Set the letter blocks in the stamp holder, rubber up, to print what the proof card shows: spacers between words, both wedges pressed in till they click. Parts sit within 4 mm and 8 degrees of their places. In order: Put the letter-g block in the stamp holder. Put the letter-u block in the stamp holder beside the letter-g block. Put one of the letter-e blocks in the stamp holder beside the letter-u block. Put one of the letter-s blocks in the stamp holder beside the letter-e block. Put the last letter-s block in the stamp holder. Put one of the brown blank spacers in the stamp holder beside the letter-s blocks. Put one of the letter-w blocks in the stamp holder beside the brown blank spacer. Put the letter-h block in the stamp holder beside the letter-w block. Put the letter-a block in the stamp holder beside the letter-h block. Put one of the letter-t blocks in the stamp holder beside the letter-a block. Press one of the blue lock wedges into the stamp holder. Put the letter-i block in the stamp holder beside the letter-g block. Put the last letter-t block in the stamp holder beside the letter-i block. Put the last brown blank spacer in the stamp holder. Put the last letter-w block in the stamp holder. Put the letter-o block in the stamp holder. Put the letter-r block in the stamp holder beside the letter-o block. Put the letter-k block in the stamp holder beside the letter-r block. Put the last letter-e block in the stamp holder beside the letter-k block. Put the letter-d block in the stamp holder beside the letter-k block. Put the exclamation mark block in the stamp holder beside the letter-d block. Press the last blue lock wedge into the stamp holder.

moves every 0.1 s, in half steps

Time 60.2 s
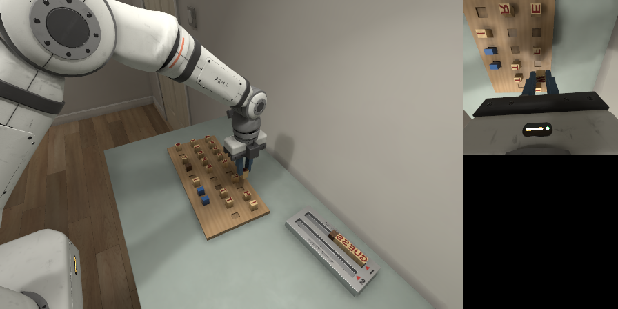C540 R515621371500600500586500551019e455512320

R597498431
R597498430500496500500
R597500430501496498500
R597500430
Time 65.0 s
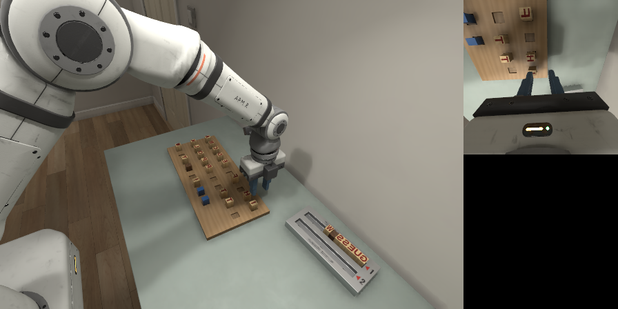C540 R521626359500600499589500546032e461513315

R452522527
R474522515502502501500
R490516505
hold
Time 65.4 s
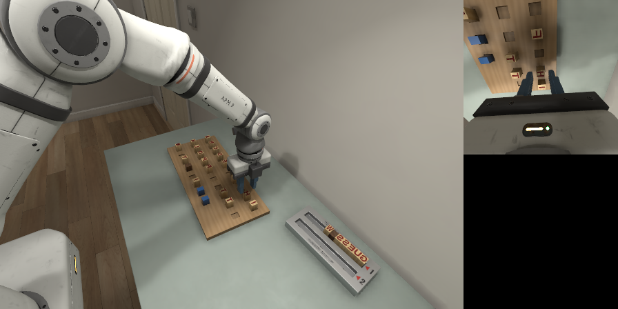C540 R515630363500600500590500544032e459513318

hold
hold
R501514498
R501526498500500500496
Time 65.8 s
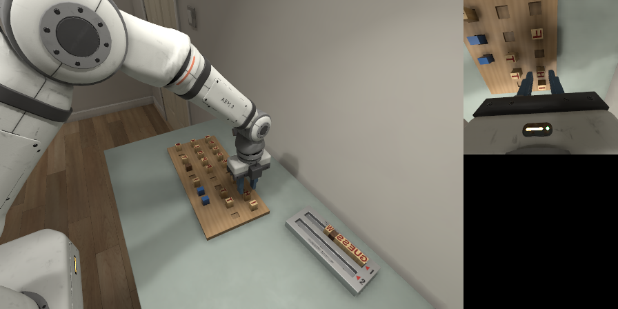C540 R515631363500600500590500544032e459514318

R501532498
R500524500
R500514500
hold
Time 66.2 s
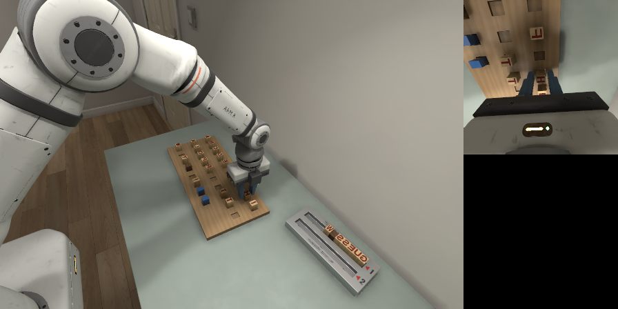C540 R515636363500600500590500544028e461516319

hold
R500498500500500500484
hold
hold
hold
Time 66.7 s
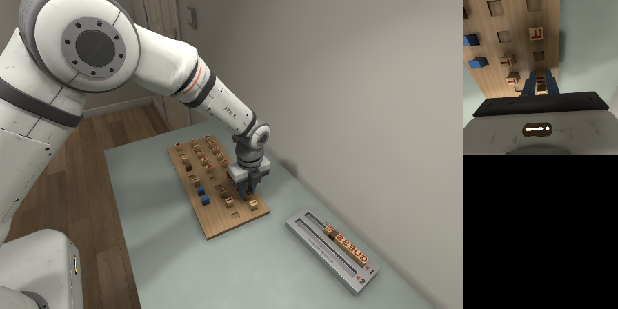C540 R515636363500600500590500544019e461516319

hold
hold
R498498499
R500484500500500500490
R503466499
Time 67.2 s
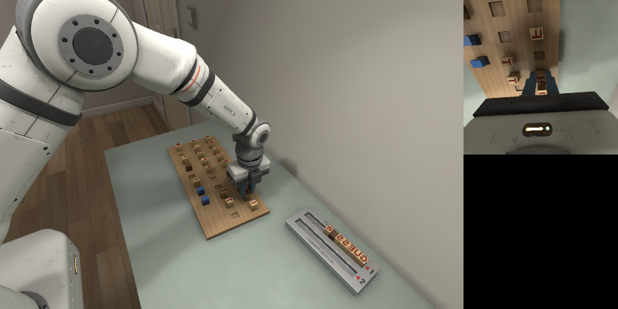C540 R515634363500600500590500544019e461516319

R511440493500498500500
R523426486500496500500
R553438472500494500500
R580464458500492500500
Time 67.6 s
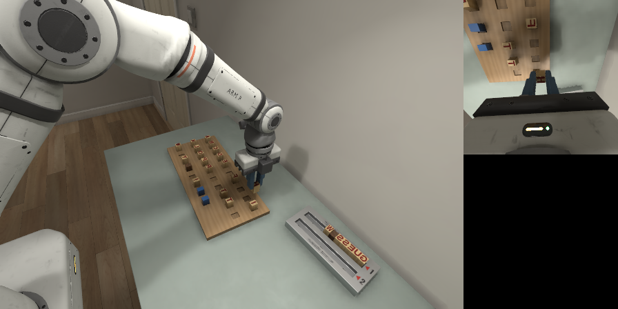C540 R522622359500600500588500547019e459511314

R598488449498492499500
R602496448499492497500
R600500447501494498500
R600500447501494498500
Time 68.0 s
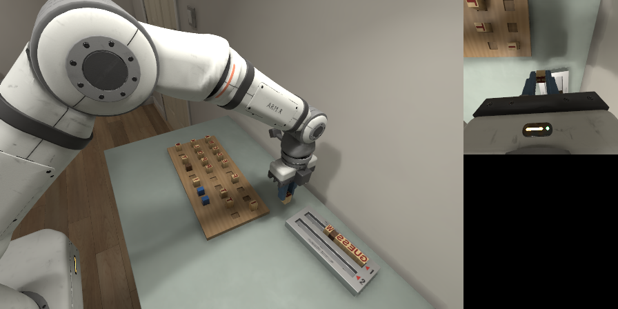C540 R542621348500600500586500551019e469517310

R600500447500492500500
R595502450499492497500
R583512456501492498500
R564520468501494498500
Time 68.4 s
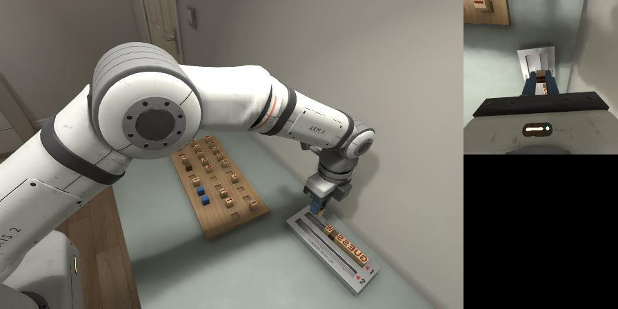C540 R560623338500600500583500556019e480528305

R539522481
R518520491
R503512497
hold
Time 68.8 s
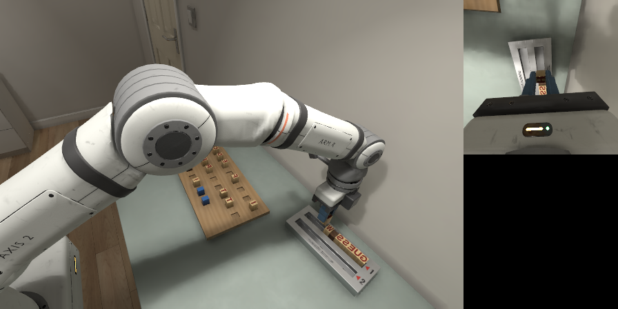C540 R564626337501600500582499557019e484533304

hold
hold
R500512500
R500526500
R500532500
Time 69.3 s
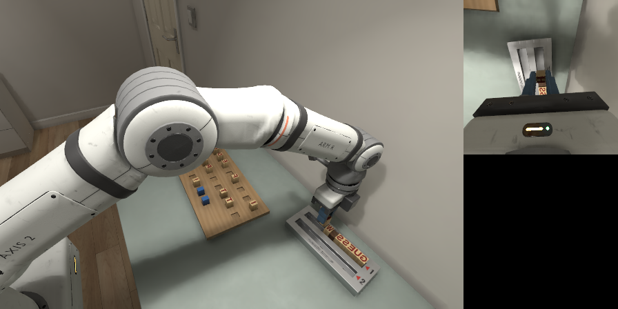C540 R564628337501600500582499557019e484534305

R498526499
R498522499
R500522500
R503518499
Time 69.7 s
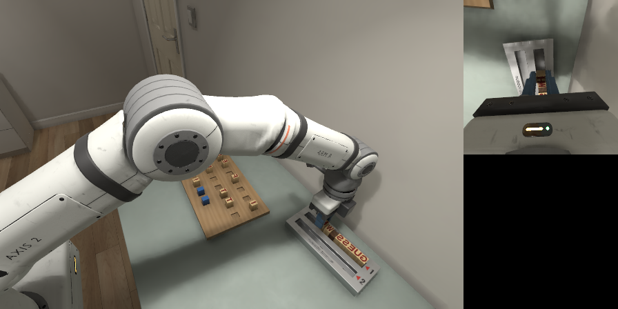C540 R564634337501600500582499557019e485536305

R503512497
hold
R501502498
hold
hold
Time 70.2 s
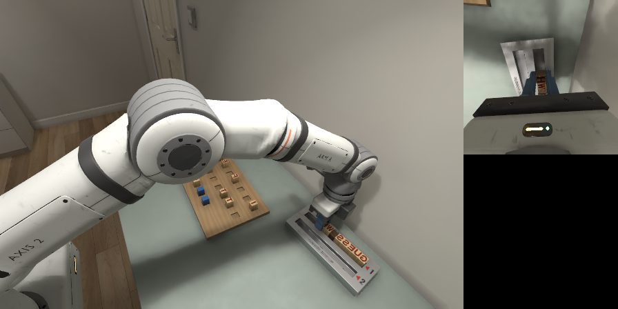C540 R564635336501600500582499557019e486537305

R501502498500500500510
R501502498500500500504
hold
hold
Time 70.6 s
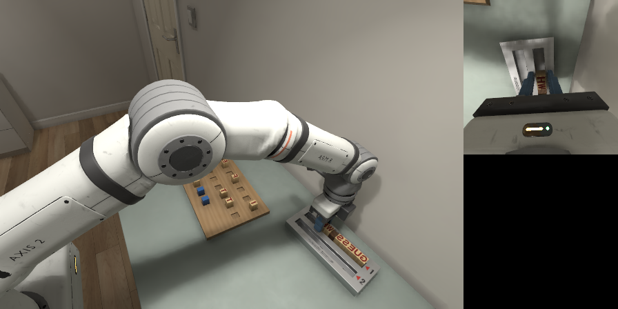C540 R565635336501600500582499557023e486537305

hold
hold
R499486502500500500504
R497464503
R481450519
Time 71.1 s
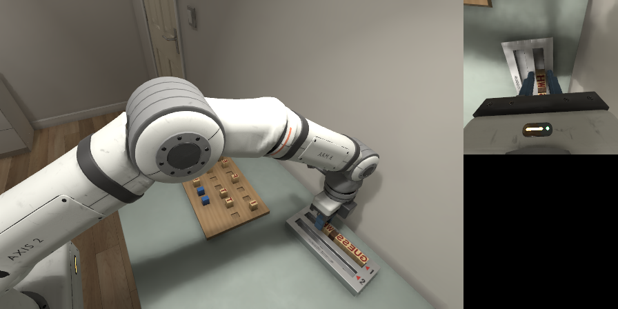C540 R565632336501600500582499557027e485536305

R456452547500502500500
R435466574500502500505
R425482588500504500500
R422496589499504502500
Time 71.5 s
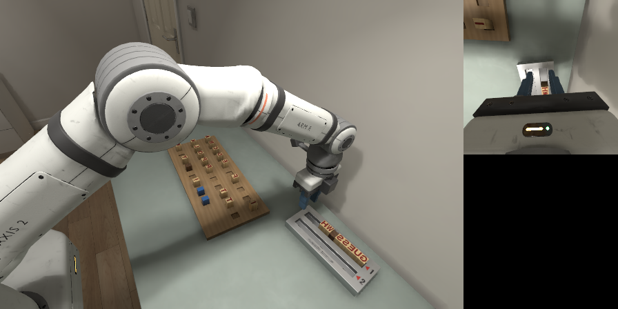C540 R553625349501600500583499555032e478528310

R420500590499504502500
R420500590500504500500
R420498590500504500500
R420498590500504500500
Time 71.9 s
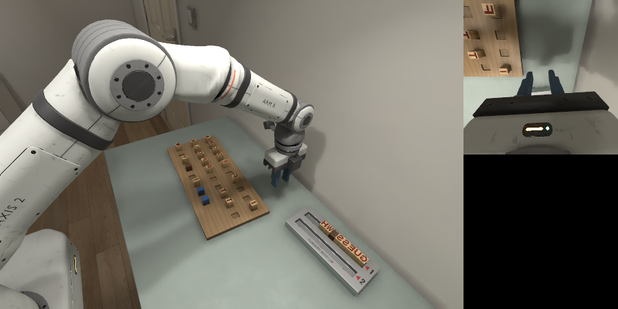C540 R537625368501600500585499553032e469525320

R422500591499504502500
R422500591501504503500
R420500590502504501500
R420500590502504501500
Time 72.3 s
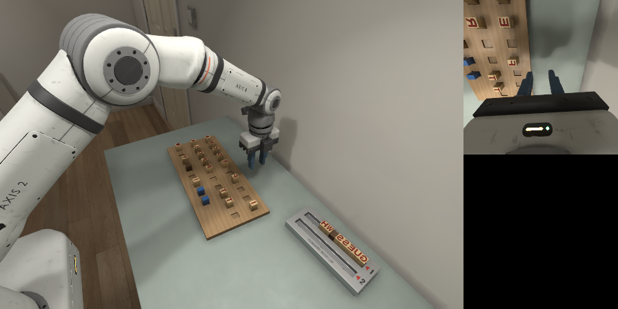C540 R522625387500600500586500550032e462525329

R420500590500504500500
R422500589
R422500591500504500500
R420498590
